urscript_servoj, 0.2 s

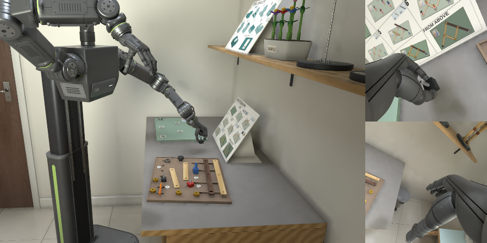R joints -1 122 23 116 -74 62 -141, 453 -306 530, 0 0 -100, 100 0 0, 81, tips 13 -10 103, 18 89 104, 3 90 105, -11 90 102, -24 88 86. L joints 43 54 -73 95 21 -69 96, 517 331 72, 0 -1 -100, -77 -64 0, 10, tips 13 -24 104, 13 -56 105, 6 -38 53, -8 -36 47, -18 -35 43. Torso joints 864. Base. Camera 856 -1144 657, -28 91 -30, 95 30 3
servoj([-0.0241, 2.1347, 0.4056, 2.0295, -1.2974, 1.0892, -2.4529]) # right
rq_move(0) # right
set_thumb([0.013, -0.010, 0.103]) # right
set_index([0.018, 0.089, 0.104]) # right
set_middle([0.003, 0.090, 0.105]) # right
set_ring([-0.011, 0.090, 0.102]) # right
set_little([-0.024, 0.088, 0.086]) # right
servoj([0.7488, 0.9384, -1.2800, 1.6542, 0.3703, -1.2126, 1.6757]) # left
rq_move(222) # left
set_thumb([0.013, -0.024, 0.104]) # left
set_index([0.013, -0.056, 0.105]) # left
set_middle([0.006, -0.038, 0.053]) # left
set_ring([-0.008, -0.036, 0.047]) # left
set_little([-0.018, -0.035, 0.043]) # left
set_torso([0.864])
set_base([0.000, 0.000, 0.0000])

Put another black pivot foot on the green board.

servoj([-0.0247, 2.1361, 0.4066, 2.0280, -1.2964, 1.0897, -2.4535]) # right
servoj([0.6996, 1.0641, -1.2470, 1.6522, 0.4146, -1.2325, 1.8017]) # left
rq_move(255) # left
set_thumb([0.014, -0.035, 0.101]) # left
set_index([0.014, -0.045, 0.102]) # left
